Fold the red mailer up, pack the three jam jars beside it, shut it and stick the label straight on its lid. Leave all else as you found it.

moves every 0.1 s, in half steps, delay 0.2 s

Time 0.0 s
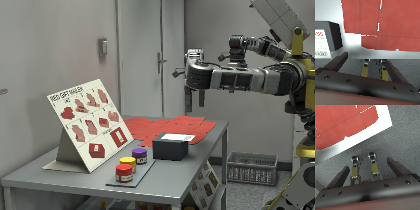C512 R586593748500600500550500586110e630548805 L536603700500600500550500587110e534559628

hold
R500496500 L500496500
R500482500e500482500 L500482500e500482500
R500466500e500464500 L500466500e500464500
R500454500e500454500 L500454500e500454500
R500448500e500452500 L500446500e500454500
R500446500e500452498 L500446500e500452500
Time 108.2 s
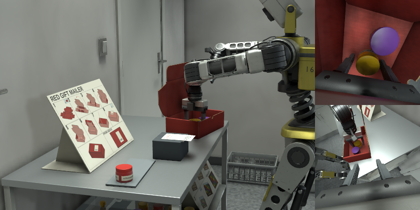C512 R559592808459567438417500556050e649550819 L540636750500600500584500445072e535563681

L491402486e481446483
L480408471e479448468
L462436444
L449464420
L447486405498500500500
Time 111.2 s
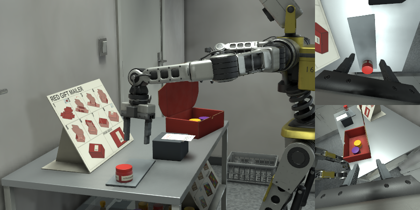C512 R559592808459567438417500556050e649550819 L477612608493599490584500445072e549548594

L469520439498500501500e478502522
L474520446
L485512468
L497504489
hold
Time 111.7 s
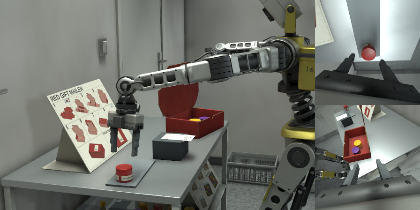C512 R559592808459567438417500556050e649550819 L469616592493599489584500445072e544549598

hold
L501530494500500500512
L500560490
L499572494
L500566498
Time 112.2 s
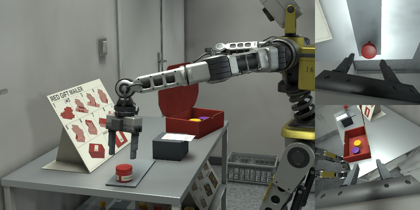C512 R559592808459567438417500556050e649550819 L469619590493599489584500445085e544550599

L500548500
L500528500
L500512500
hold
hold
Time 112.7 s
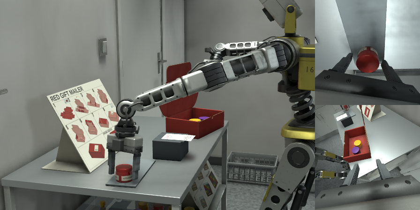C512 R559592808459567438417500556050e649550819 L469634589493599489584500445084e541556604

L500500500500500500460
L500500500500500500460
L500500500500500500460
L500500500500500500460
L500496500500500500490
L501476502500500500490
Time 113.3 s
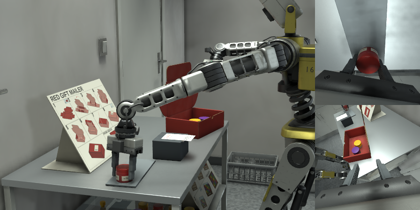C512 R559592808459567438417500556050e649550819 L469634589492599489584500445054e541556604

L503452505500500500490
L505428512
L510418525
L522422546
L531432567
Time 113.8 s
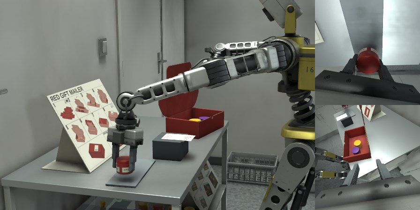C512 R559592808459567438417500556050e649550819 L470625590492599488584500445054e543552600

L537448585
L541466594
L544484599e508492492
L546496601e500494500
L547502604e492498506
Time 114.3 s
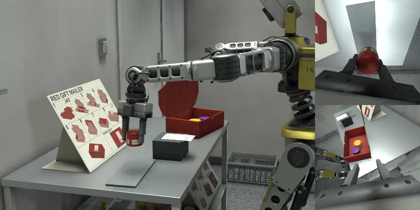C512 R559592808459567438417500556050e649550819 L478609609492599488584500445054e550547592

L547504604e485498513
L545502603e477498519
L545500603e471500526
L545500603e468500531
L545500603e464498539
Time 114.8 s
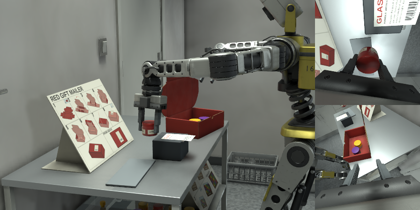C512 R559592808459567438417500556050e649549819 L490609636492599488584500445054e548546594

L546500601e461498544
L546500599e461500550
L546498601e461500559
L546498601e462498565
L546500601e462498573
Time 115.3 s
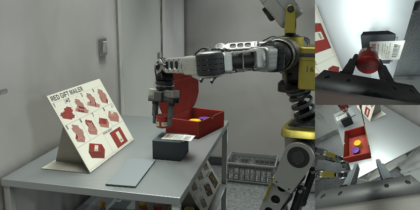C512 R559592808459567438417500556050e649550819 L504609666492599488584500445054e536546609

L544502601e462502579
L543504603e467502587
L541506602e472502592
L541508602e480504594
L541508602
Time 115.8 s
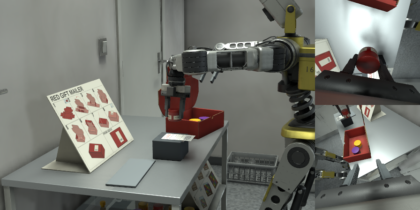C512 R559592808459567438417500556050e649550819 L515609691492599488584500445054e529546626

L541506602
L542506601
L540508592
L538510581
L537512569e514506569
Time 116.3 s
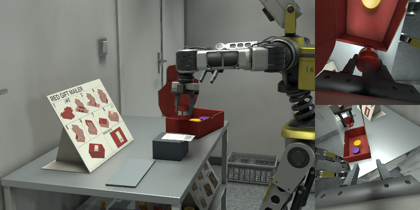C512 R559592808459567438417500556050e649550819 L527612721493599488584500445054e526549658

L533512553e514502555
L520508529
hold
L500500500
hold
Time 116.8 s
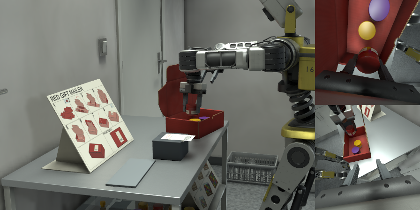C512 R559592808459567438417500556050e649550819 L535614735492599488584500445054e529550670

L500504500
L500528500
L500554500
L500572500
L500576500
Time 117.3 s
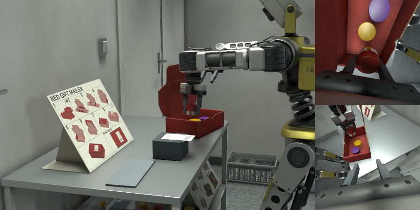C512 R559592808459567438417500556050e649550819 L535617735493599489584500445054e529552670

L500558500
L500536500
L500522500
L502518500
L500508500
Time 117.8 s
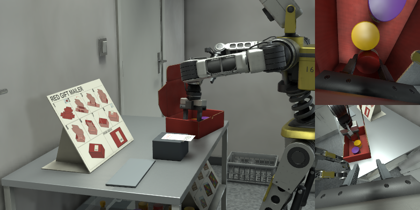C512 R559592808459567438417500556050e649550819 L535634735493599488584500445054e531561672

hold
hold
R476498480500498500510 L500502500500500500518
R457496463 L500494500
R466498471 L500458500e494472501
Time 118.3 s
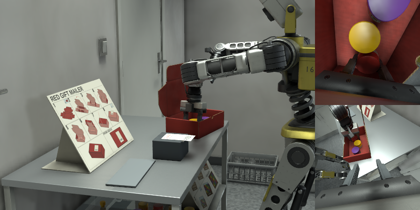C512 R558592808459567438417500556053e649550819 L535636735492599489584500445054e531562672

R488498491 L499418498
L493402488
L480408471
L462436444
L450462424502500499500
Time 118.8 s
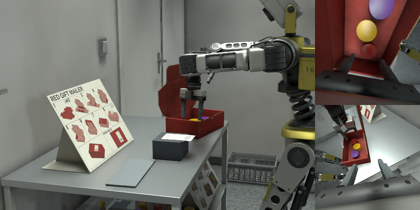C512 R553591803459567438416500555060e644550818 L533617732492599489583500445072e528552667

L447472428515500489500e487484390
L452470441532500479500
L456468452542500471500
L456466459544500470500
L452462468544500470500
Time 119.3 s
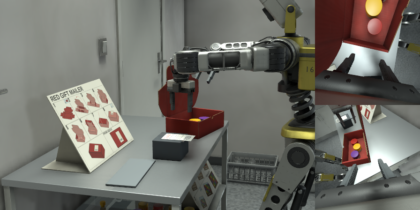C512 R553591803459567438416500555060e644550818 L521608716503600505584500445072e526548645

L448460477546500470500
L438458491546500470500
L432458508546500470500
L434460536544500471500
L442466552537500476500
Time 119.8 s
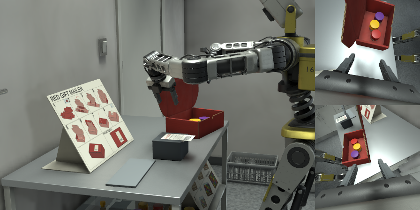C512 R553591803459567438416500555060e644550818 L507597710530584545584500445072e530553625

L466480539522500487500
L488494514
hold
hold
R478512478 L509512529500500500500e496498516
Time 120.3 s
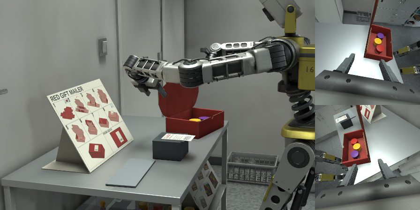C512 R553591803459567438416500555060e644550818 L497591718541567562583500445072e527558635

R459524457 L519522556
R460526453 L525524557
R471520460500502500500 L524522545
R476516463e481502495 L524516537
R479516468e481498495 L521516532
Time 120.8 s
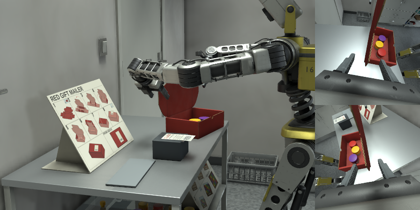C512 R545596794459567438417500555060e638552817 L501596729541567562583500445072e527559641

R486508480 L512512519
hold
hold
hold
hold
hold
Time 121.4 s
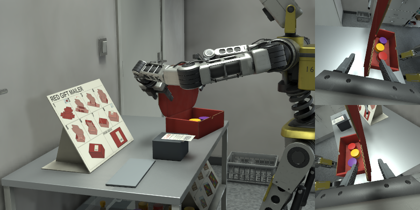C512 R542598790459567438417500555060e636552816 L504598733541567562583500445072e527561643

R500500500500500500460 L500500500500500500460
R500500500500500500460 L500500500500500500460
R500502500500500500460 L500500500500500500460
R500502500500500500480 L500500500500500500460
hold
R500500502
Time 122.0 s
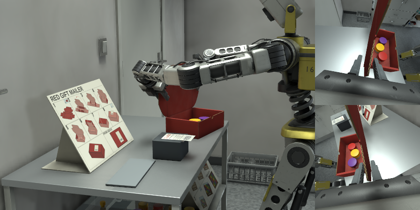C512 R542598790459567438417500555003e636552816 L504598733541567562583500445016e527561643

R500500500500510500500 L500500500500490500500
R504500499500530500500 L504500499500472502500
R507500496502548500500 L509500496500454502500
R508502494502558500500 L512502495500442502500e513484421
R506502493500558498500e543462508 L511500497498442500500
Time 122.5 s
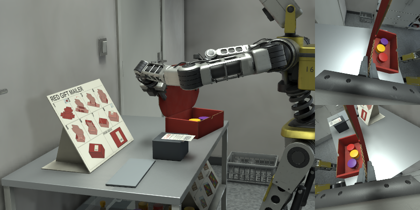C512 R542598789450567445426500567002e643551818 L505598733532567567590500457002e528561634

R506502493500548498500e522456503 L509500498498452500500e505484470
R503502495500542498500 L506502499498460500500e507482473
R503502495500538498500 L506502499498462500500
R504502493499538496500e498494500 L508502500498460500500
R502502492499540496500e496520501 L508502502496458499500e500502498
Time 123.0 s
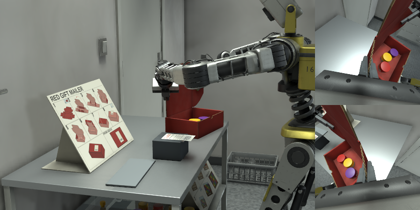C512 R544598787431566470460499592002e650543819 L507598732501566575600500498002e530557623

R500504492501542496500e490532500 L508502502498458500500e501520504
R500504492500546498500e478536499 L509504504498456500500e501538515
R498504489499558496500 L511504507496444499500e498554534
R497504487499568496500 L510504509497434497500e493552556
R495504488499568498500 L508502508499434498500
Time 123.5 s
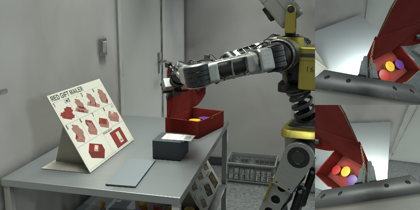C512 R545598785425566502503500600002e646549819 L510598733468566568591500542002e531562624

R494502490499556498500 L506502508498444500500
R495502495499532498500 L504502507498468500500
hold
L501502502500498500500
hold
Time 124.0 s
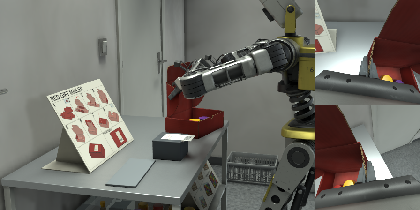C512 R544597783434567535547500588002e630552815 L512597734442566547563500578002e529568638

hold
R500502498500500498540 L500502502500502500540
hold
hold
R500502500498502500500
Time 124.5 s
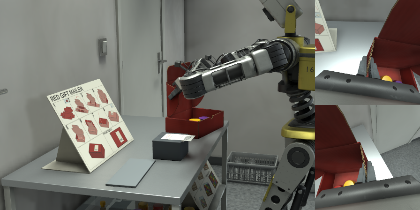C512 R544598783434566536548500588014e630552815 L512597734442566547562500578023e529568638

R504500501498494500500 L501500494498508500500
R519496505500464500500 L505496479498536500500
R537488509500436500500 L509490463498562500500
R546484513500430498500 L507484454500568500500
R545484519500436500500e613462509 L499484452500564498500e526446410
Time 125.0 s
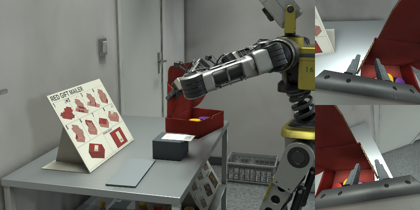C512 R545598783431567528538500593042e635552816 L512598733448567553571500570042e530567633

R537488525500446500500 L490486454500556498500e523446429
R532486530500454502500 L484486457502546500500
R529488532500460500500 L481488458500540500500
R523490532500462500500 L479490466500538500500
R506496534499462504500 L469494482504538501500
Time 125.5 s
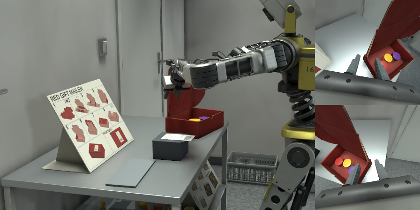C512 R557594788427567488484500599042e664545819 L511594720483567572597500523042e536555610

R489500538496462507500 L462500495506538499500e491526522
R482502539496460507500e472522504 L459502500508538500500e485538537
R470502532496458509500e449528506 L457504514511540498500e474540564
R453504526493456511500 L455504532513544497500e468536591
R442504511491458512500 L468506548515542495500e469528604
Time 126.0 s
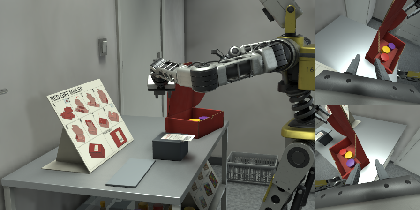C512 R557593800434563459448500585042e662548819 L501592716512563577599500485042e534561616

R445508483488466514500 L493510556515534495500e478518593
R456510459489472512500 L519510556513528497500
R474510446492476508500 L538510546509524498500
R483510442495480505500 L546510538507520498500
R487506441498486501500 L549508534502514499500
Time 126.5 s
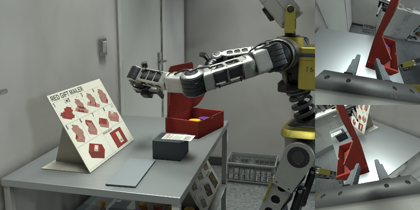C512 R544594798445553435424501565042e644554818 L498594728539553576589500455042e529566637

R485508443500492500500 L547508536500508500500
R478508447 L537510542
R468508451e471500493 L532510549
R461506456 L524508553
R467506467 L516506543e497498528
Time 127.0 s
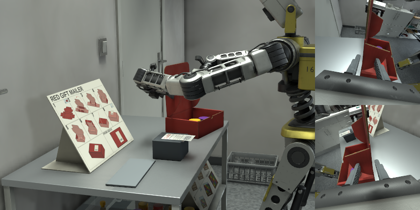C512 R540597783452550428417500555042e637558816 L510596738548550572583500444042e529570643

R483504484500500500500 L507502522
hold
hold
hold
hold
